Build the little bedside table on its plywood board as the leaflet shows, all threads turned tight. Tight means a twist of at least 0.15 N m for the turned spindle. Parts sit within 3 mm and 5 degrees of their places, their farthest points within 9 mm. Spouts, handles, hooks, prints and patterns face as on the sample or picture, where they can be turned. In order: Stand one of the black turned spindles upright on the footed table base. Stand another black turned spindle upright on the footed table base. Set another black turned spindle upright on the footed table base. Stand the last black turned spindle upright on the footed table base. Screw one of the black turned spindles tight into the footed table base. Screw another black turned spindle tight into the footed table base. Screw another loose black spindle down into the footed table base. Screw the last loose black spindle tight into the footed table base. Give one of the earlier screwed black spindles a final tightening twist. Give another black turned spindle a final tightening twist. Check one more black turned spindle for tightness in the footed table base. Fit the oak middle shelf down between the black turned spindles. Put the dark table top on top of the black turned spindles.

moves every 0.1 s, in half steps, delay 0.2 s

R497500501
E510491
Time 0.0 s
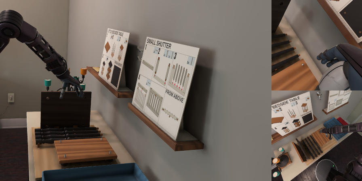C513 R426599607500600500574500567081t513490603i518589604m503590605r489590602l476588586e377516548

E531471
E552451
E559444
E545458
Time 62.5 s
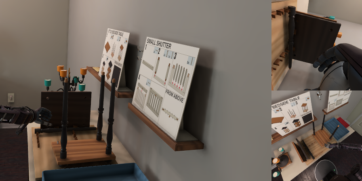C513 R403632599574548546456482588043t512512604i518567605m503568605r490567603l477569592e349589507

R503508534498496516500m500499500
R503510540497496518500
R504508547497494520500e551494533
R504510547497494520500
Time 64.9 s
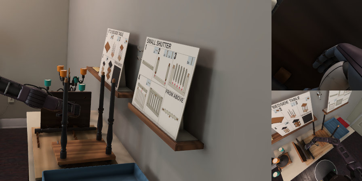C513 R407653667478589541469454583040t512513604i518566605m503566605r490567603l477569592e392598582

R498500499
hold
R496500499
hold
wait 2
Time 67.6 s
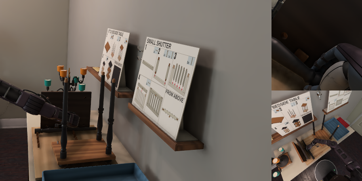C513 R406667667480589540469455584026t513518604i518554606m503560605r490553603l477556592e387608587

R498500499t501525491r500495498
Ri499486495m500492498r501494498l500499500
Rm500491498
Rl500499500
Rt499523491
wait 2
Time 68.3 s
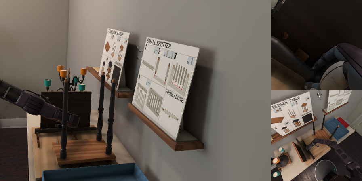C513 R406668667480589540469455584020t514523604i517553605m503557605r490553603l477552592e387608587

R498468499
R499438498502500499500
R498414483507500491500
R494412467510500480500
R493418450512500470500
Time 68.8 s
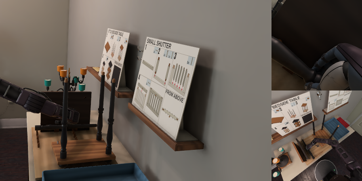C513 R407661666480589541468455583020t514522604i517553605m503557605r490553602l477552592e389604584

R491428443516498465500t498524492m501492497
R492438440516498463500
R492442440517498461500
R494444440517500461500
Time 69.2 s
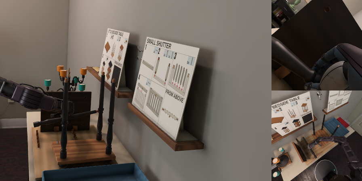C513 R406646657498587549459455579020t514522604i517552605m503557605r490553602l477552592e392594565

R491448442516500463500t499526490i500489496
R493452442516500463500
R494454440517500461500
R494458438517498461500
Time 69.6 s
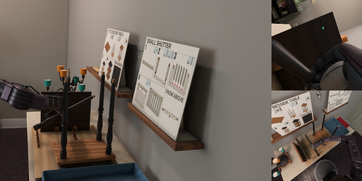C513 R406635645521579558448458574020t513522604i517552605m503556605r490553602l477552592e389589547

R494462440517498461500
R494466440516500463500
R494468440516500463500
R496470441517500461500
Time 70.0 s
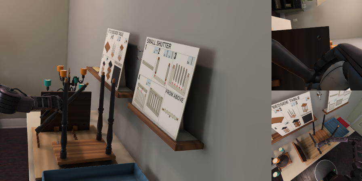C513 R406626633539563567437465570020t513522604i517552605m503556605r490553602l477552592e380589532

R495472443517500461500
R496476441517500461500t498525491
R496480441517500461500
R498484441517500461500
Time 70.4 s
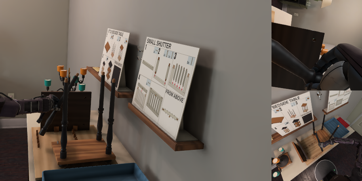C513 R406620621553543573430475566020t513522604i517552605m503556605r490553602l477552592e369591520

R499486444517500461500
R498486446514500462500
R499488450514500464500
R499490460512500472500
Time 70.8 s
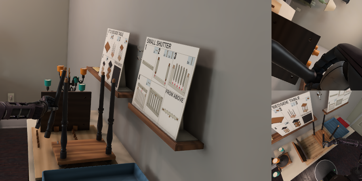C513 R406616609561520576425486564020t513522604i517552605m503556605r490553602l477552592e359591512

R499494473508500479500
R499496487503500488500
hold
hold
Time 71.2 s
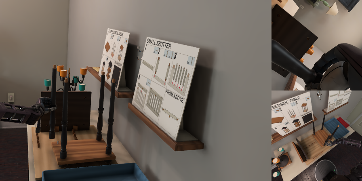C513 R406614602563504577423495564020t513522604i517552605m503556605r490553602l477552592e354587509

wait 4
R499498504
hold
hold
hold
R506506514
R515514527
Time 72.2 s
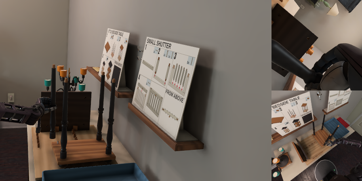C513 R406614602563503577423495564020t513522604i517552605m503556605r490553602l477552592e354587508

R522520533499500502500
R522520533
R515516523
R506514514
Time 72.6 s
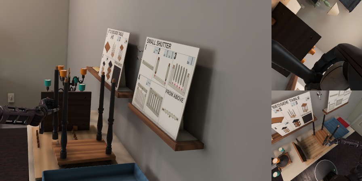C513 R409617606563504577423495563020t513522604i517552605m503556605r490553602l477552592e357592511

Rt497525491i501490497
hold
hold
Rl500498500
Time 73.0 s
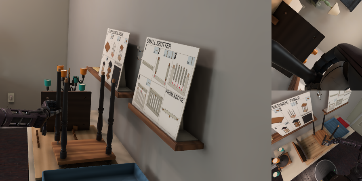C513 R410619609563504577423495563020t513522604i518552605m503556605r490553603l477552592e359596514

hold
hold
R499500502
R498504499
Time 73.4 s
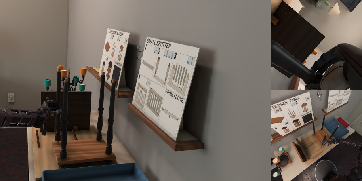C513 R410619609563504577423495563020t512521604i518552605m504556605r490553603l477551592e359596514

R498506499i499491497r500494498l500500499
R501506498
R504506501
R504504501498500501500
R501504502
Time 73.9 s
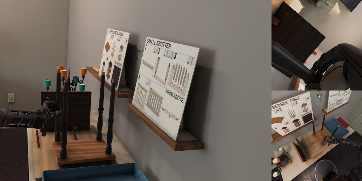C513 R410620608563504577423495563020t512521604i518552605m504556605r489553603l477552591e358597514

R499504502
R499506502
R499506502499500502500
R499506502
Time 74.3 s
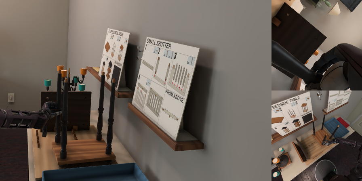C513 R411621608563505577423495564020t512522604i518552605m503556605r489553603l477552591e359597514

R499508502
R499508502
R499498502
hold
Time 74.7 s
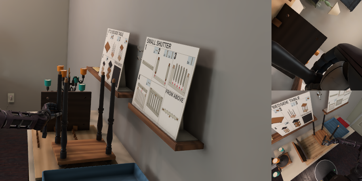C513 R411622608563505577423494563020t512522604i518552605m503556605r489553603l477552591e359598514

Rt500525491
hold
hold
hold
R499500502t499520494i500493498m500494498r501495498
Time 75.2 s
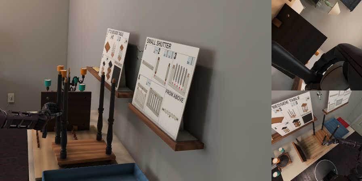C513 R411622608563506577423494564021t512521604i518552605m503557605r489553602l477552591e359598514

Rt499507498i500497499m500498499r500498499
Rt500499500i500501500m500501500r500501500l500501500
Rt500497500i500503500m500503500r500503500l500503500
Rt500495500i500505500m500505500r500505500l500506500
Rt500489500i500516500m500513500r500514500l499514501
Rt500491500i500513500m500508500r500511500l499514501
Rt500495500r500509500l500511500
Ri500502500
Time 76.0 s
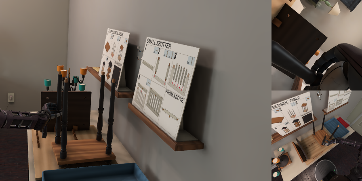C513 R411622608563506577423494564033t512515604i518559605m503563605r489560603l477559592e359598514

hold
hold
Rt500501500
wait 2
R481498480
R464498459
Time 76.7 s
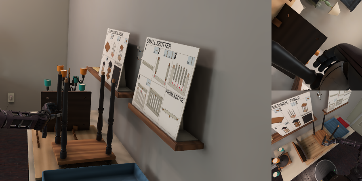C513 R411622608563506577423494564044t512511604i518568605m503568605r489568603l477570592e359598514

R456498450
R464500459
R479500478
hold
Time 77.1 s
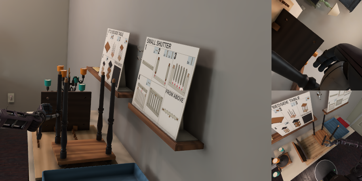C513 R406622602563506577423494564044t512511604i518568605m503568605r489568603l477570592e355592510

hold
R499500502
hold
R500498500
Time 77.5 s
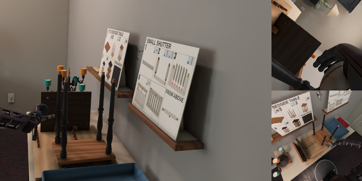C513 R403622599563506577423494564044t512511604i518568605m503568605r489568603l477570592e353588508

R499490502e500490500
R499478502e500478500
R499468502e500466500
R499458502e500458500
R499448502e498450499
